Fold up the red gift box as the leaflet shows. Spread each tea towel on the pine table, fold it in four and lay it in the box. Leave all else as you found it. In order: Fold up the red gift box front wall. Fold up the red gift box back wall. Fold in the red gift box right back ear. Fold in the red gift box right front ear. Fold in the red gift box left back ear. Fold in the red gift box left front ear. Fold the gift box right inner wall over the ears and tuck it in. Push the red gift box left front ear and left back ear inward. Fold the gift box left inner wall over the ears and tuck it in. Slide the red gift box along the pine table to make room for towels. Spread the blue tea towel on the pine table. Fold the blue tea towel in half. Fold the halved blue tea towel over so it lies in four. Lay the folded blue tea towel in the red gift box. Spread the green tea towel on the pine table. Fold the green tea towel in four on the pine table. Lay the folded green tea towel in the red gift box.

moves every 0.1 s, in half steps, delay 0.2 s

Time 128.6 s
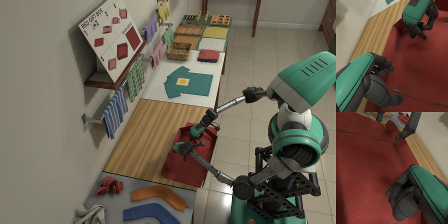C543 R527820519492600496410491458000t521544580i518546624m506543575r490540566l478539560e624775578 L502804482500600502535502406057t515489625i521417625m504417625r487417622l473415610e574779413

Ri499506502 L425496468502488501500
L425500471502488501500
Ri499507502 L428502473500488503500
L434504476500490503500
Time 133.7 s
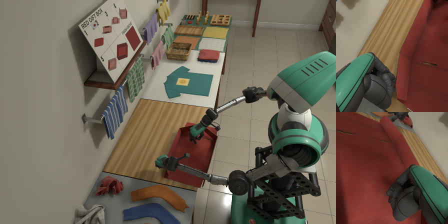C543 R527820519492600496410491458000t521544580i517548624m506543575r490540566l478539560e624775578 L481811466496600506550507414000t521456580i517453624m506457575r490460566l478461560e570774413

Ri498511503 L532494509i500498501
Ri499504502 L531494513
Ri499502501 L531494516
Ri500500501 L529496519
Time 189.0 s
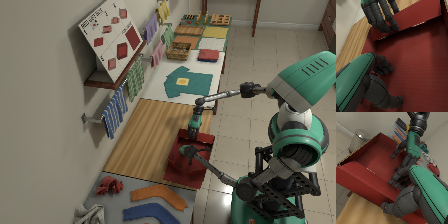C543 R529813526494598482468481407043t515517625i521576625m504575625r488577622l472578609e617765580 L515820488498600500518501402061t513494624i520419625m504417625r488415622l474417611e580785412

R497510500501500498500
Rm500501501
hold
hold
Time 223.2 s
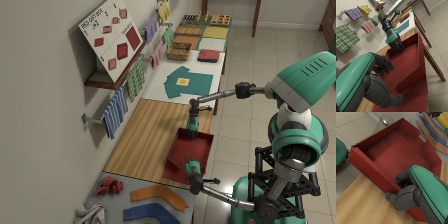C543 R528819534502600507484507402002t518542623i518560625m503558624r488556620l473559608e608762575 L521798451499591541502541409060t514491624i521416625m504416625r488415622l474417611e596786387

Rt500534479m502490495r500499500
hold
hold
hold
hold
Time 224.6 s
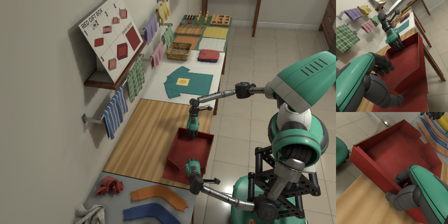C543 R528818534502600507485507401002t517542622i518560625m504558624r488556620l473559608e608762575 L521798451499591540502540409058t515490624i521418625m504417625r488416622l473415610e596785387

L497500500498490496500t500493500i500503500m500501500
L496498502500488494500t499500500i500500501r500501500l500498500
L496498502500488494500t500496500i500503500m500502500r500501500l500500499
Rt499534480i502474487 L496500502500488494500t500501500i500499500m500501500
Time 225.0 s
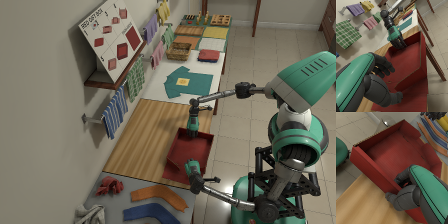C543 R528818534502600507485507401002t517542622i518560625m504558624r488556620l473559608e608762575 L521798451499592540509540409047t515483624i521422625m504421625r488421622l473419610e596786387

L496500502500488494500l500501500
L496500502500488494500i500499500
L497500503500488494500t500501500
L497500503500488494500
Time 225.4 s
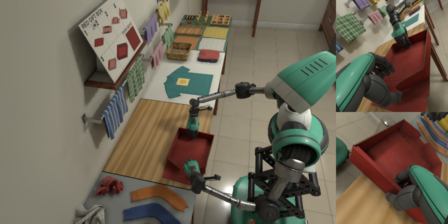C543 R528818534502600507485507401003t517541623i519560625m504558624r488556620l473559608e608762575 L520798452500592540519539410047t515484624i521422625m504422625r488421622l473419609e597786387

L496500502500488494500
L497500500498488493500
L499500502498488493500
L497500503500488494500
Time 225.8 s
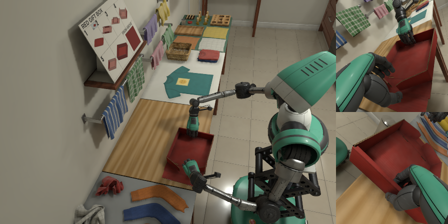C543 R528818534502600507485507401003t517542623i519560625m504558624r488556620l473559608e608762575 L519798452501592539529537412047t515484624i521422625m504422625r488421622l473419610e598787386

L496498502500486494500
L497500500500486494500
L499500502500488494500
L497500503498488496500
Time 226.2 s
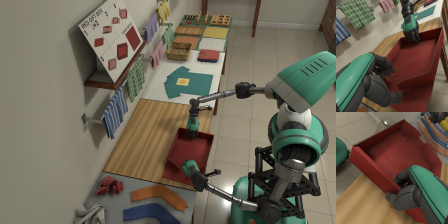C543 R528818534502600507485507401003t517542623i519560625m504558624r488556620l473559608e608762575 L518798452501592539539535415047t515484624i521422625m504422625r488421622l473419610e600787386

L497500503498488496500
L497500500500488494500
L499498502498488493500
L497498503498488493500
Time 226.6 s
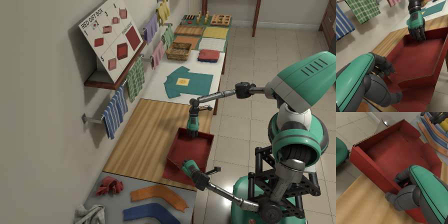C543 R528818534502600507485507401003t517542623i519560625m504558624r488556620l473559608e608762575 L518798453501592538547533418047t515484624i521422625m504422625r488421622l473419610e601787386

L497500503500488494500
L499502502500488494500
L499500502500488494500
L499498502500488494500
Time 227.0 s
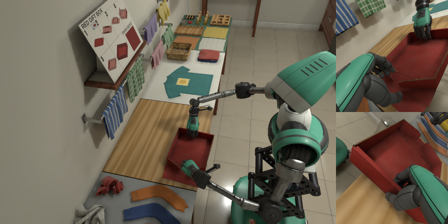C543 R528818534502600507485507401003t517541623i519560625m504558624r488556620l473559608e608762575 L517798453502593537556530423047t515484624i521422625m504422625r488421622l473419610e601787386

L497500503500488494500
L497500503500486494500
L499500502500486494500
L499500502500488494500
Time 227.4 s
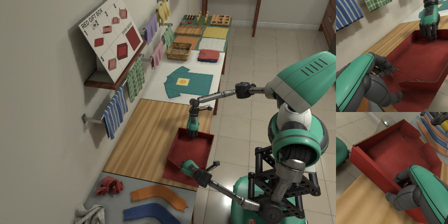C543 R528818534502600507485507401003t517541623i519560625m504558624r488556620l473559608e608762575 L517798454503593537564527428047t515484624i521422625m504422625r488421622l473419610e602788386

L500500503498488493500
L500500503498488493500
L499500502500488494500
L499500502500488494500
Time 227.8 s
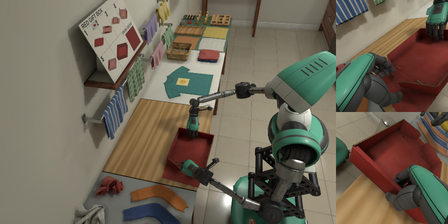C543 R528818534502600507485507401003t517542623i519560625m504558624r488556620l473559608e608762575 L517798454504593537572523434047t515484624i521422625m504422625r488421622l473419610e602788386

L499500504500488494500
L499500504500488494500
L500500503500488494500
L500500503498488493500
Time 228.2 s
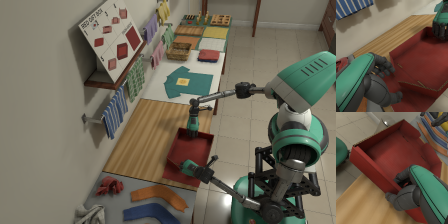C543 R528818534502600507485507401003t517542623i519560625m504558624r488556620l473559608e608762575 L516799455505593537578520441047t515484624i521422625m504422625r488421622l473419610e602788386

L500502503498488493500
L500500503498488496500
L500500503500488494500
L500500503500488494500
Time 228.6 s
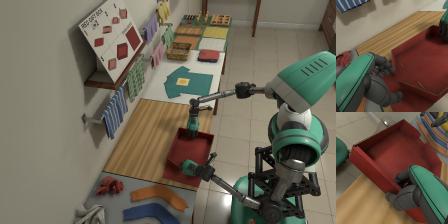C543 R528818534502600507485507401003t517541623i519560625m504558624r488556620l473559608e608762575 L516799455506593537584516448047t515484624i521422625m504422625r488421622l473419610e602789387

L499500502500488494500
L500502503498488493500
L499500504498488493500
L500500503498490496500
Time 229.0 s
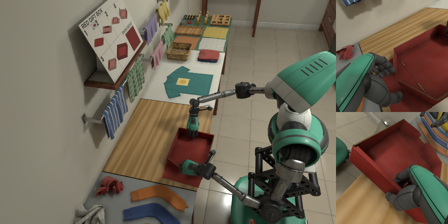C543 R528818534502600507485507401003t517541623i519560625m504558624r488556620l473559608e608762575 L516799456507593537589511456047t515484624i521422625m504422625r488421622l473419610e602789388

hold
hold
hold
hold
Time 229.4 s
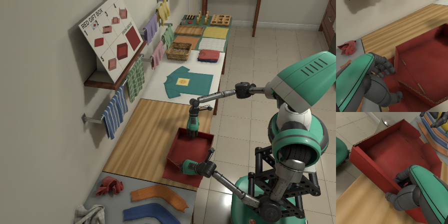C543 R528818534502600507485507401003t517541623i519560625m504558624r488556620l473559608e608762575 L516799456507593536591509460047t515484624i521422625m504422625r488421622l473419610e602790388

hold
hold
Rt498534480i500473487r500500501 L502498501
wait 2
Ri498474487r501497499 L500500500500496497500
L500500503501490496500
L500500503500488494500
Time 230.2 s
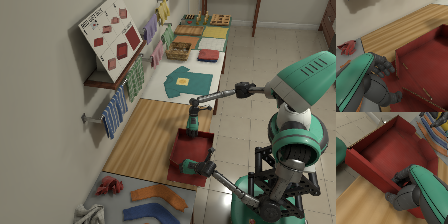C543 R528818534502600507485507401003t517541623i522559625m504558624r488557621l473559608e608762575 L516799456507593536591508460047t515484624i521422625m504422625r488421622l473419610e602790389

L502500504500488494500
L500500503500486494500
L502502504498486493500
L502500504498488493500
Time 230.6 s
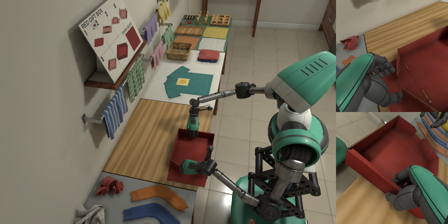C543 R528818534502600507485507401003t517541623i521559625m504558624r488557621l473559608e608762575 L516799457508593537595505469047t515484624i521422625m504422625r488421622l473419610e602790390

L502500504500488494500
L499502504500488494500
L502502504500488494500
L502502504497488495500
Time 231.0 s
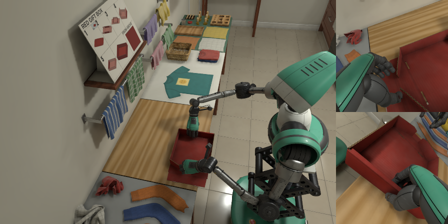C543 R528818534502600507485507401003t517541623i521559625m504558624r488557621l473559608e608762575 L516800458509592537598500478047t515484624i521422625m504422625r488421622l473419610e601791392

L502502504498488493500
L500500506500488494500
L500500506500488494500
L502500504500488494500
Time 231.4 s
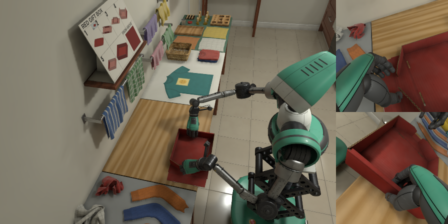C543 R528818534502600507485507401003t517541623i521559625m504558624r488557621l473559608e608762575 L516800459509592537599495487047t515484624i521422625m504422625r488421622l473419610e600792394

L502502504500488494500
L502502504498488493500
L502502504498488493500
L502502507500488494500
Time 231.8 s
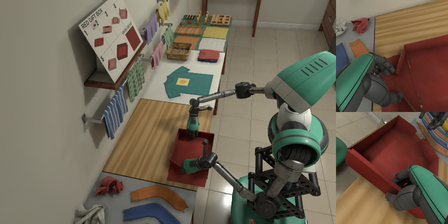C543 R528818534502600507485507401003t517541623i521559625m504558624r488557621l473559608e608762575 L517801460510592537599491496047t515484624i521422625m504422625r488421622l473419610e599792396

Rt499534480r500496499 L502502507500488494500
L502500504498488493500
L502502504498488493500
L503502505500488494500
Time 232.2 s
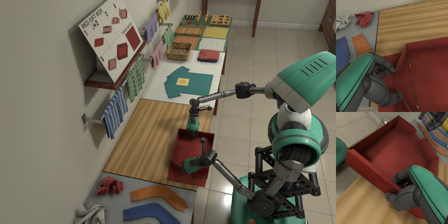C543 R528818534502600507485507401003t517541623i521559625m504558624r488557621l473559608e608762575 L517801461511592538599486505047t515484624i521422625m504422625r488421622l473419610e598793399

Rr501495498 L502502507498488496500
L504502511498494496500
L507502516497502497500
L511504527497508500500
